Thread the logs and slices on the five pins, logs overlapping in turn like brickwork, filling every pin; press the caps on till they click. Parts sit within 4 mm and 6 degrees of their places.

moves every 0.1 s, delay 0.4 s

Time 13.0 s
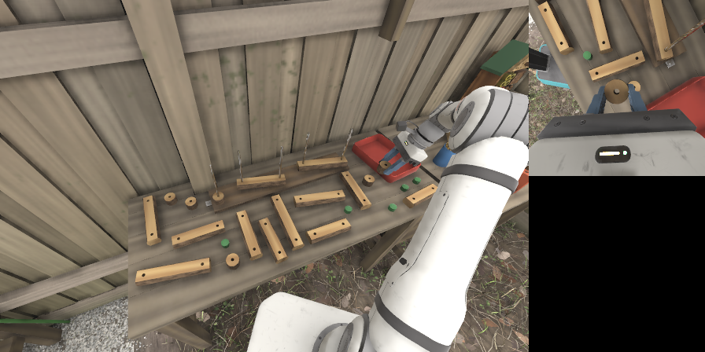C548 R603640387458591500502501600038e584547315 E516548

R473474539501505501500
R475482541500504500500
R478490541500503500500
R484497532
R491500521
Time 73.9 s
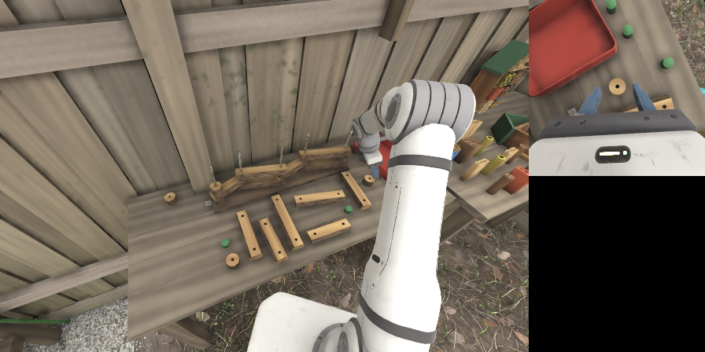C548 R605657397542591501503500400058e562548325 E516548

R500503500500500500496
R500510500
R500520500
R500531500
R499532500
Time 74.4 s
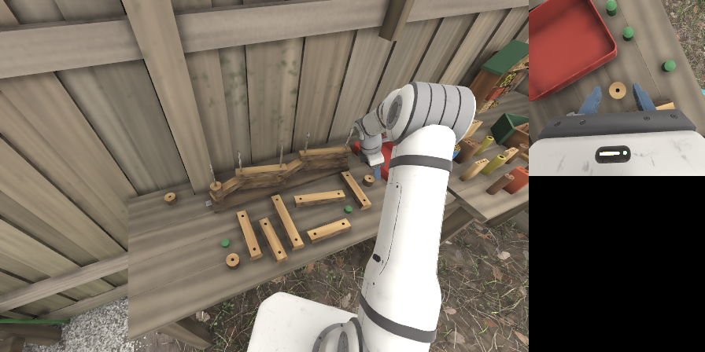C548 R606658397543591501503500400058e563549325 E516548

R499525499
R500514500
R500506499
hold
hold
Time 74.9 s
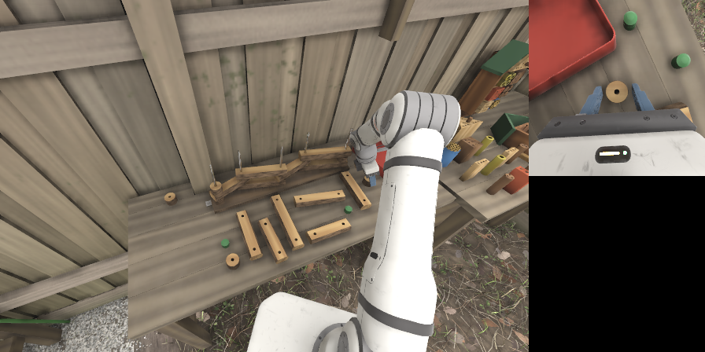C548 R606671397543590501503500400054e564554329 E516548

hold
R500500500500500500473
hold
hold
hold
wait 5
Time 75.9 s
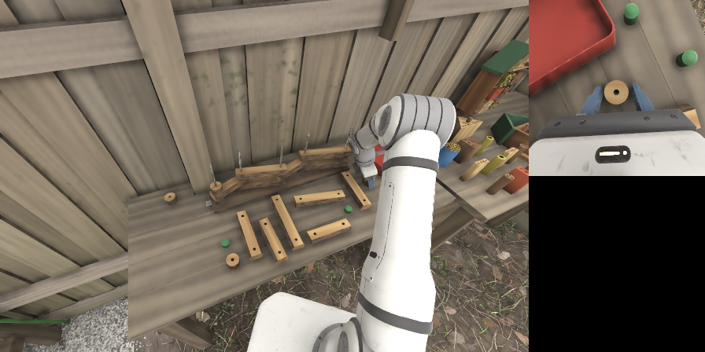C548 R606673397543590501503500400054e564556331 E516548

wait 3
R500492500
R500483500
R500468500
R499457500
R495449502
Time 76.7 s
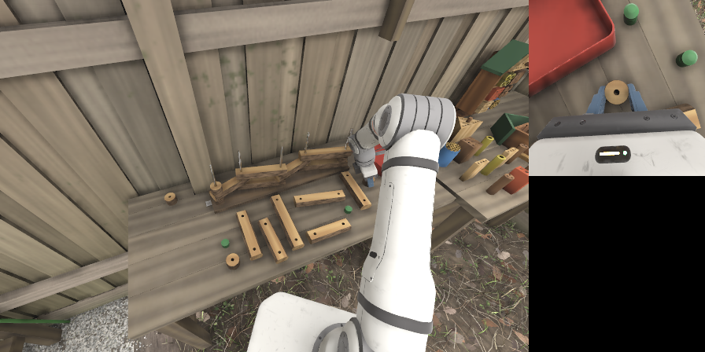C548 R606673397543590501503500400039e564556331 E516548

R491447504
R486447508500501500500
R482448510500503500500
R478451512499505500500
R475453514499507500500
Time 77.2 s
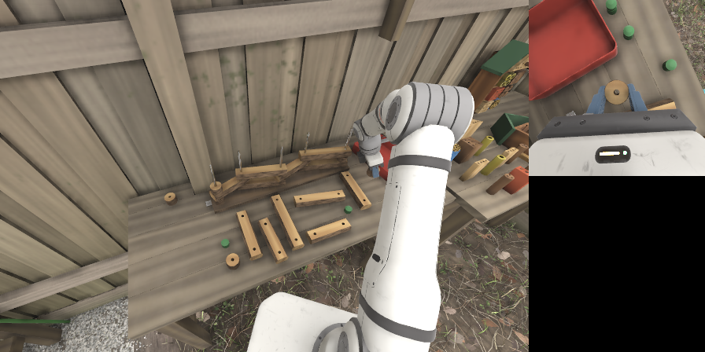C548 R605656398542591501503500400039e562548325 E516548

R473457519500507500500
R472462525500507500500
R474473532500507500500
R477485536500506500500
R484496530
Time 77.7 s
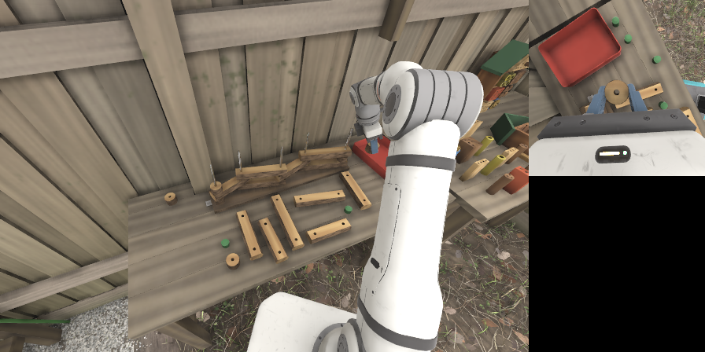C548 R596630403543590498496499400039e556541320 E516548

R490501520
R496501509501501500500
R499500503
R501500500500500500500
hold
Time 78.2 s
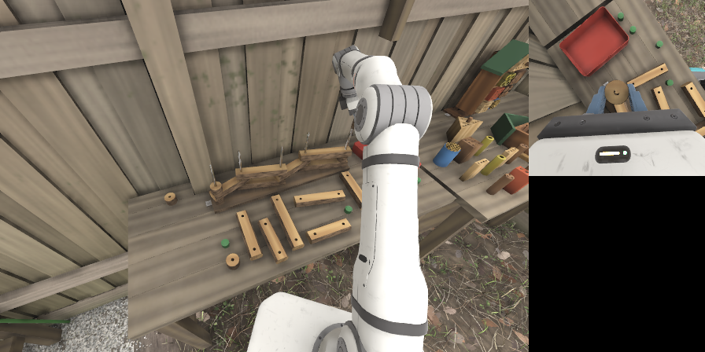C548 R583618418542590493486499401039e551552330 E516548

hold
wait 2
R500504500
R500509500
R500511500
R500510500
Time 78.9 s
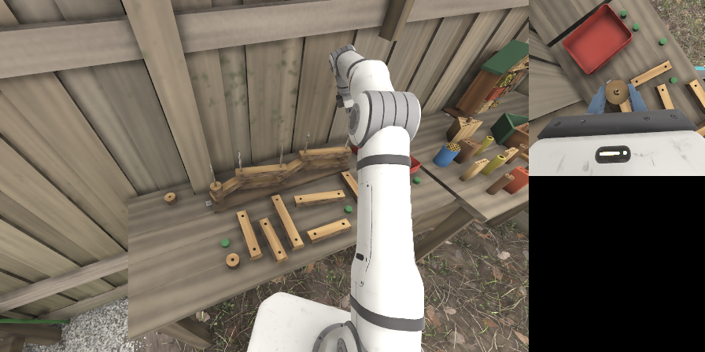C548 R582618421542590494486500401039e550555332 E516548

R500511500
R500515500
R500525500
R500535500
R500542500
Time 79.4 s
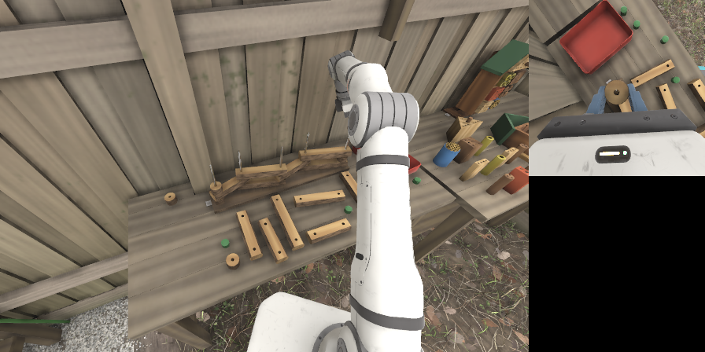C548 R582623421542590494486500401039e550556333 E516548

R500542499
R499532499
R499521500
R500509500
hold
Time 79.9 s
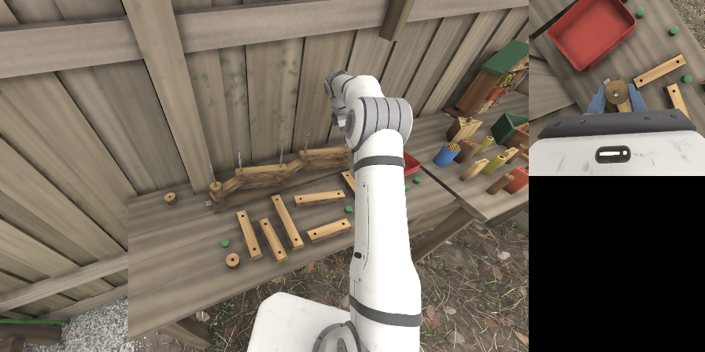C548 R582639421542590493485500401039e550560335 E516548

hold
hold
R500500500500500500519
hold
hold
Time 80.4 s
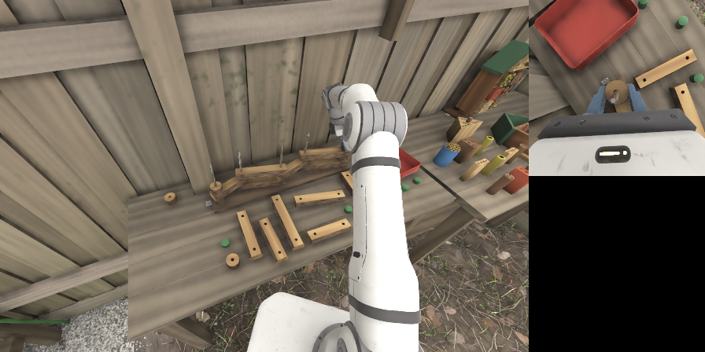C548 R582647421542590494486500401039e550563337 E516548

hold
R499498500
R499492500
R500483500
R500467499
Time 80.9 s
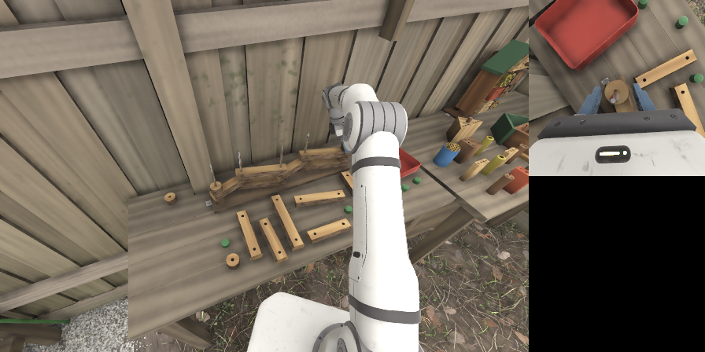C548 R582647421542590494486500401058e551563337 E516548

R501454498500501500500
R500447495501506502500
R501450491501511504500
R502462485501515506500
R503475479501517506500
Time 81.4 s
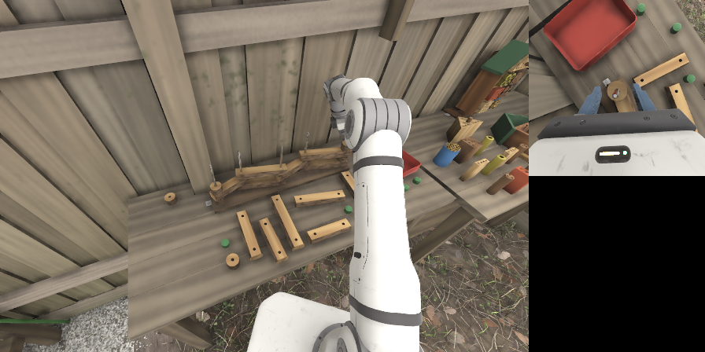C548 R582637421542590494485500401058e550560336 E516548

R504493474502519506500
R505506472503519506500
R504517474503519507500
R503521478503519507500
R502525481504518506500
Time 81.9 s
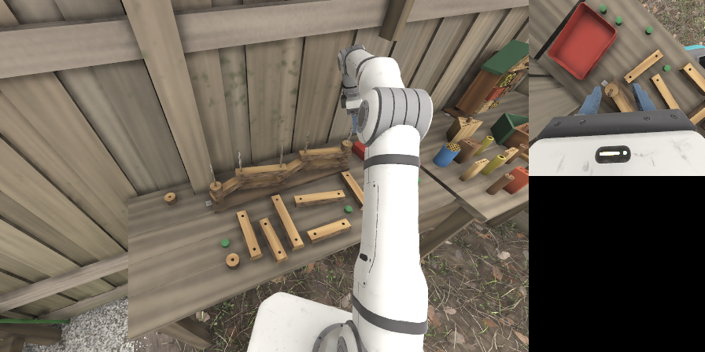C548 R583618414532594487463500407058e553553330 E516548

R503526482505518505500
R502527483505519505500
R502527484505519505500
R502527485505518505500
R502527485506518504500
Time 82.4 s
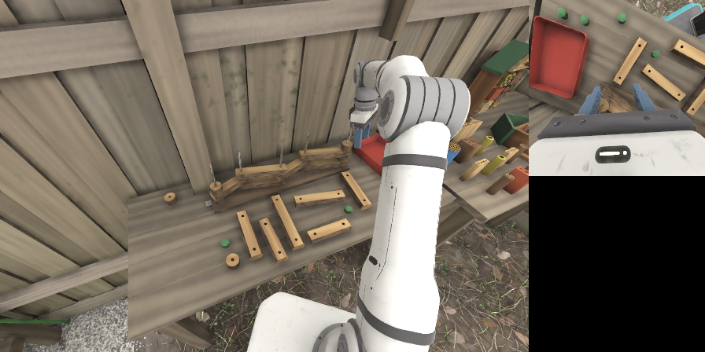C548 R585628402517597485434500425058e557545323 E516548

R503528486506519503500
R502529487506518503500
R503531485506517503500
R504533484506515502500
R503528486504510501500
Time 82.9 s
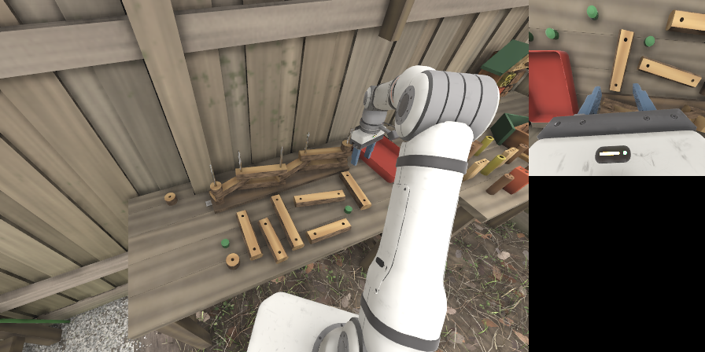C548 R586642394505599491413500451058e561542319 E516548

R502520490501505501500
R501510495
hold
hold
hold
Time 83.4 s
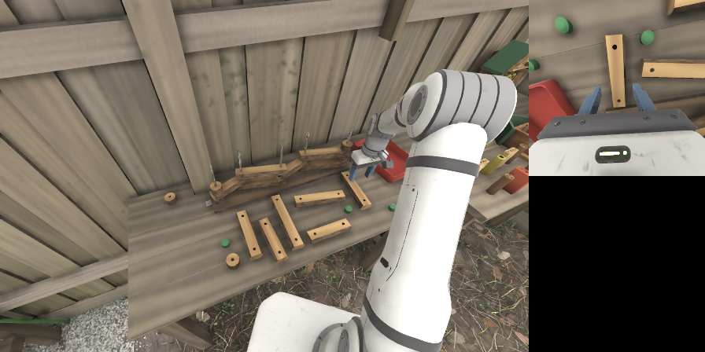C548 R588658387500600500403500474058e565541317 E516548

R500507500
R500515500
R500526499
R500533500
R500529500
R499520500
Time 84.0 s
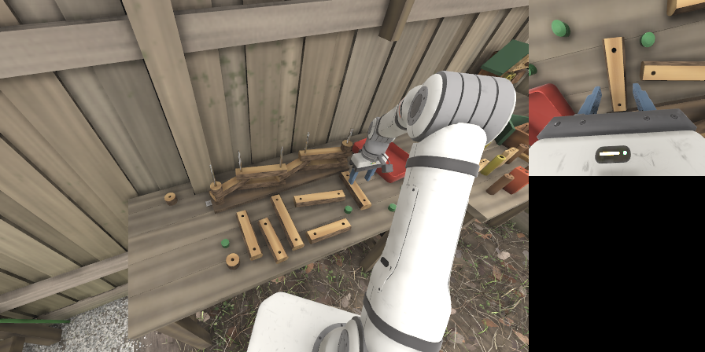C548 R588660386500600499403500475058e566542318 E516548

R499509499
hold
hold
R500500500501500500473
hold
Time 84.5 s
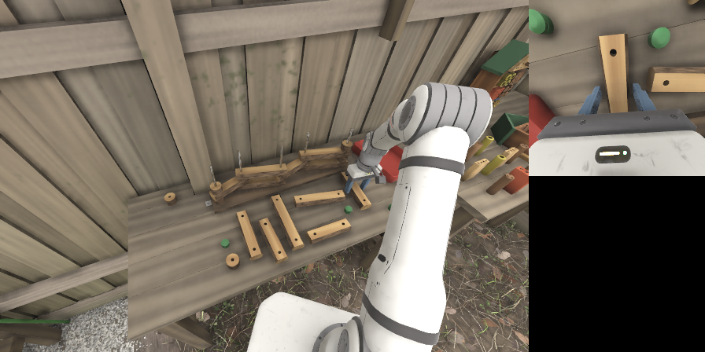C548 R588673386500600499403499475058e567549324 E516548

hold
hold
hold
hold
hold
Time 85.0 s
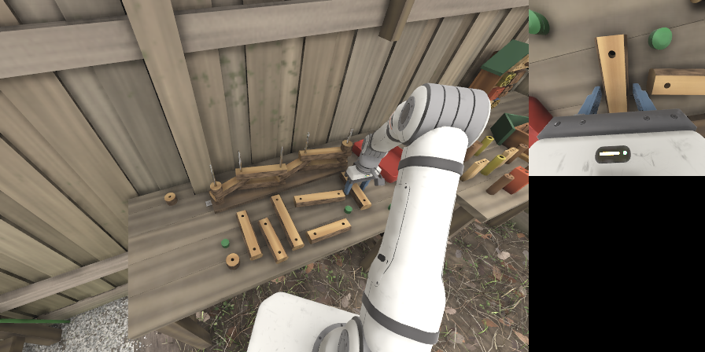C548 R588674386500600500403500475054e568549324 E516548

hold
R500492500
R500482500
R499467500
R496456500499501500500
R488450501500504500500
R478451502500508500500
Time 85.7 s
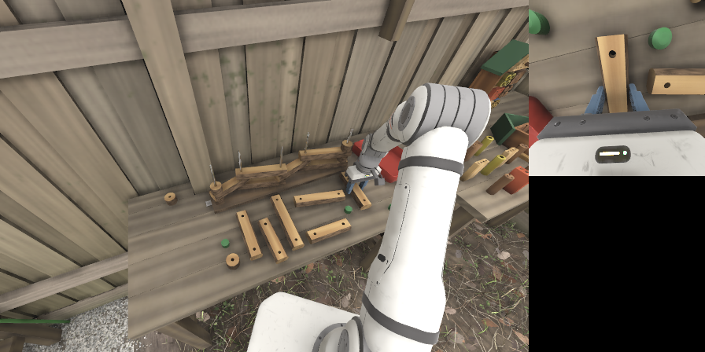C548 R588674386500600500403500475043e567548324 E516548

R472458502500513500500
R470466503499517500500
R470473503499519500500
R469476503500519500500
R468478502500519501500
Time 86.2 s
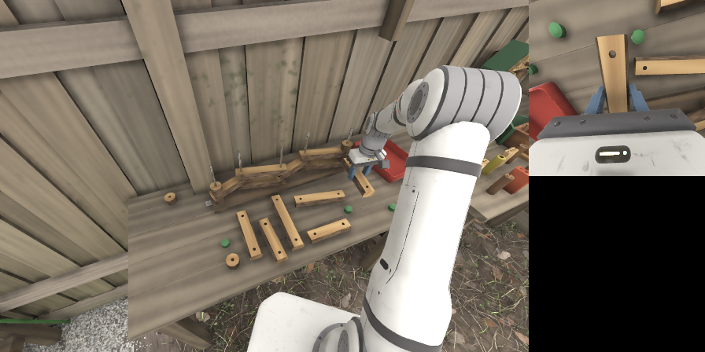C548 R583652386500600500402500480043e562538315 E516548

R468478502500519501500
R468480503500519500500
R467480504500519500500
R466481504500519500500
R467481505500520500500
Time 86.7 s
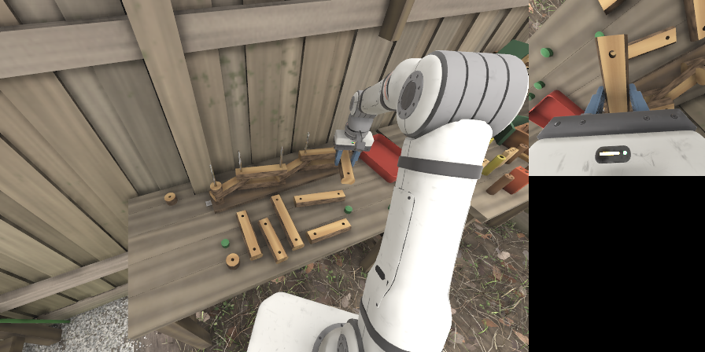C548 R567638388500600499401500513043e554532309 E516548

R467482507500520500500
R466482508500519501500
R466484511501519501500
R467485514501519500500
R468488521500517500500
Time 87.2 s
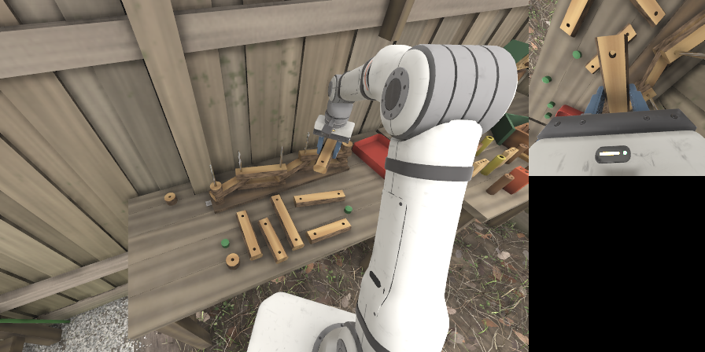C548 R550628390501600499411501546043e546529306 E516548

R470492527500514500500
R478498526500509501500
R488500520
R496500510
hold
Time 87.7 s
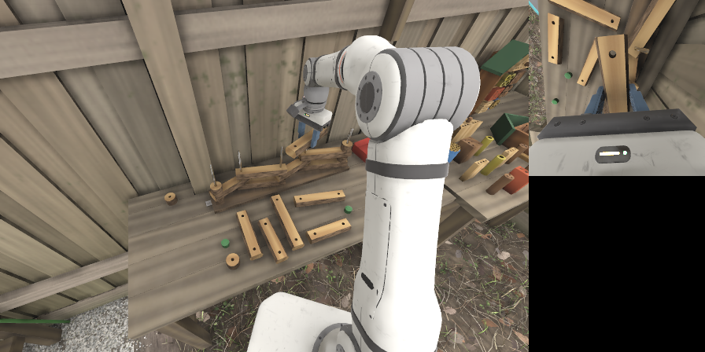C548 R533620397501600500432501573043e539531309 E516548

hold
R501499499500501500500
hold
R500500500
hold
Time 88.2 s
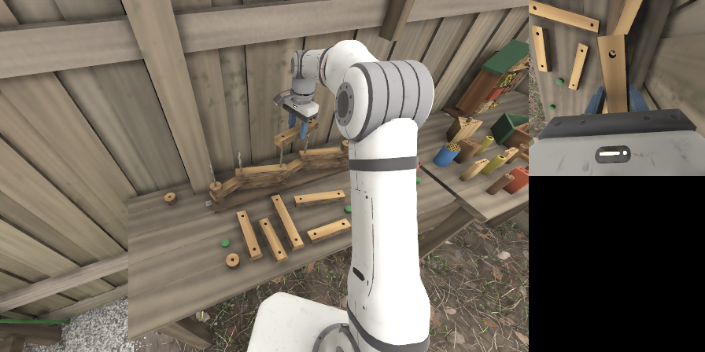C548 R526619405500600500438500578043e536537316 E516548

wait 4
R500504500
R500509500
R500511500
R500510500
R500511499
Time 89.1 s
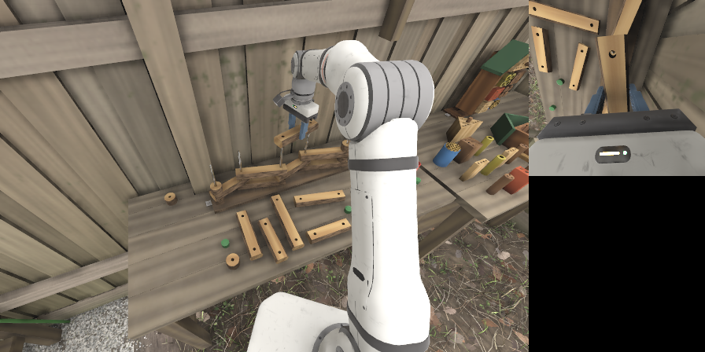C548 R526619405500600500438500579043e536537316 E516548

R500515499
R500525500
R500535500
R500541500
R500541500
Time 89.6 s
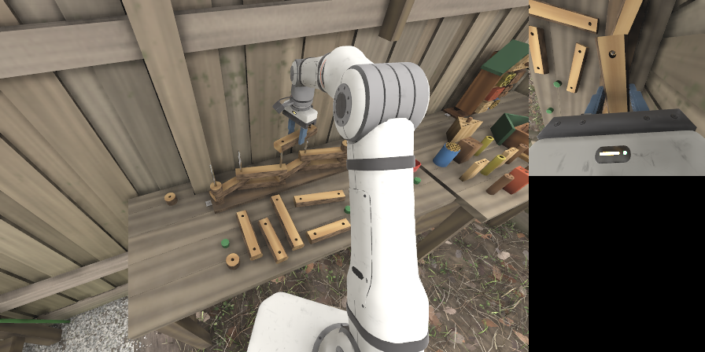C548 R526625405500600500438500579043e536538317 E516548

R500532499
R500521499
R500509499
hold
R500500500
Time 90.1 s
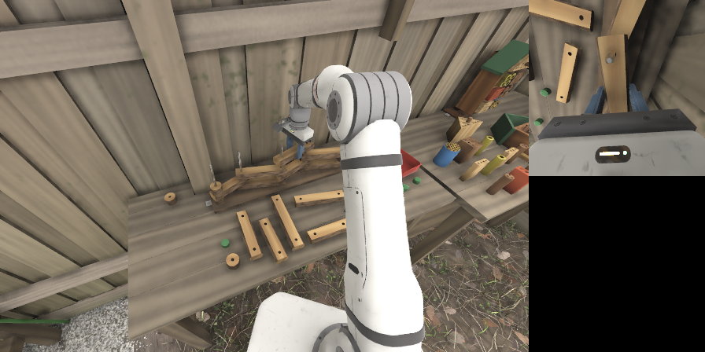C548 R526644405500600499438500579043e536543322 E516548

hold
R500500500500500500515
hold
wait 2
R500499500
R500493500
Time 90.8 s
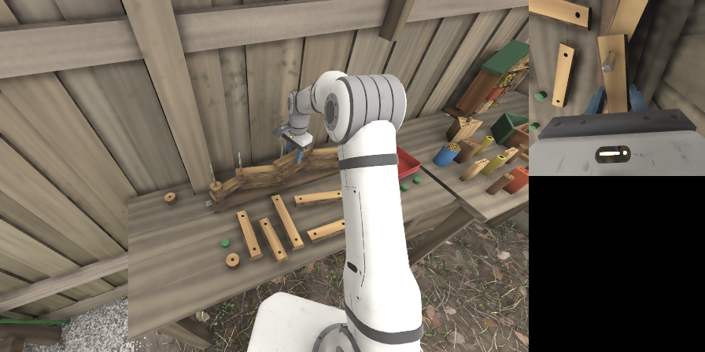C548 R526648405500600500438500579046e535545324 E516548

R500485499
R503478493501499500500
R506475485500498500500
R511479472500493500500
R515487462500488500500
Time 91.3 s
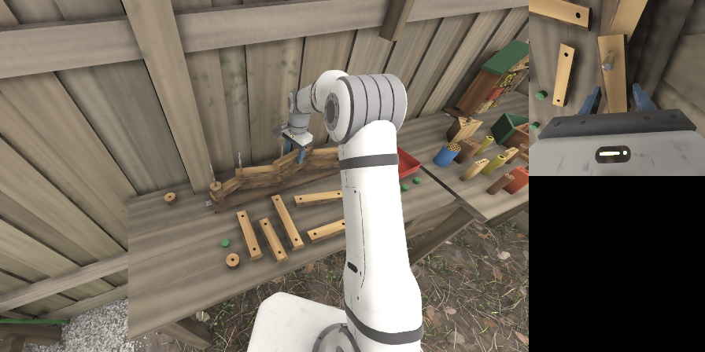C548 R526646405500600499438500579058e535545324 E516548

R515495459500484500500
R512499463500482500500
R506503466499481499500
R501505465499481499500
R496507465500481500500
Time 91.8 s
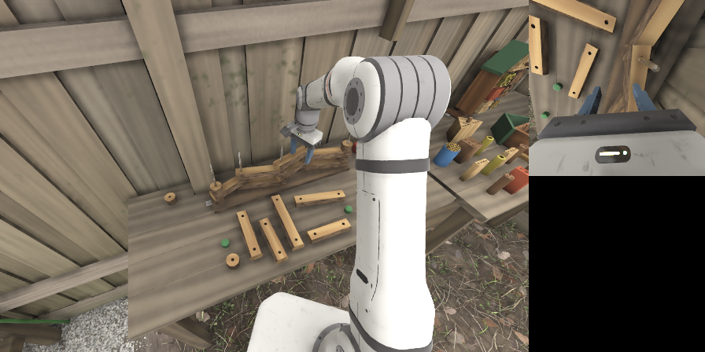C548 R531637392500600500429500571058e538534313 E516548

R493509466500481500500
R489511468499481500500
R486512469499481500500
R484512470500481500500
R483512471500482500500
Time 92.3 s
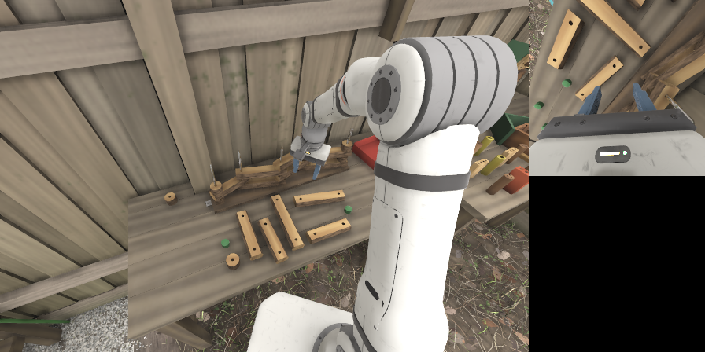C548 R533639374500600500410500543058e539526301 E516548

R482512472500482500500
R481513473500481500500
R481513474500481500500
R480513474499481500500
R479514474499481500500
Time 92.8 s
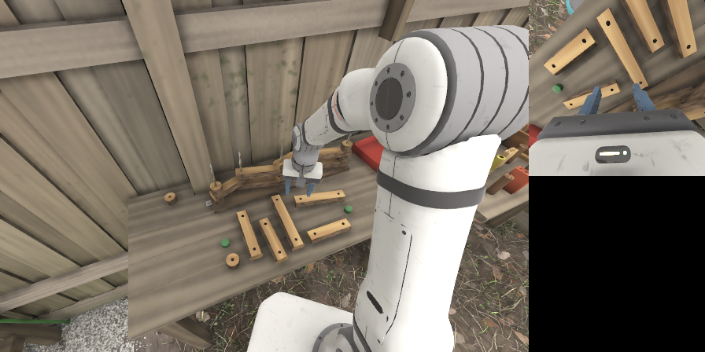C548 R525646358500600500401500510058e537522293 E516548

R478514473500482500500
R477515471500484500500
R476516469500487500500
R480513475500492500500
R487509483499496501500
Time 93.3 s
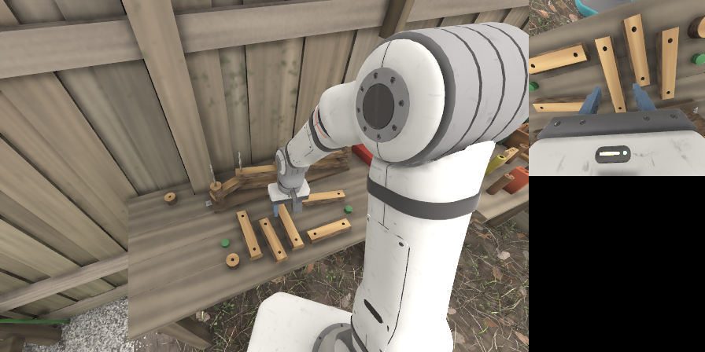C548 R515653345500600500403500476058e532521290 E516548

R494504492
hold
hold
hold
hold
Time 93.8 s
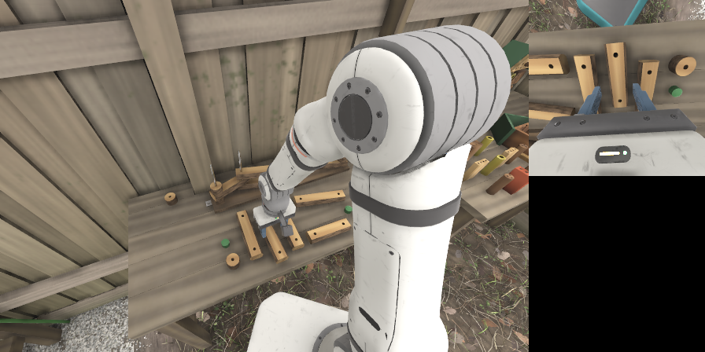C548 R505659333500600499408500460058e526521288 E516548

R500507500
R500515500
R500526500
R500533500
R500529500
R500520500
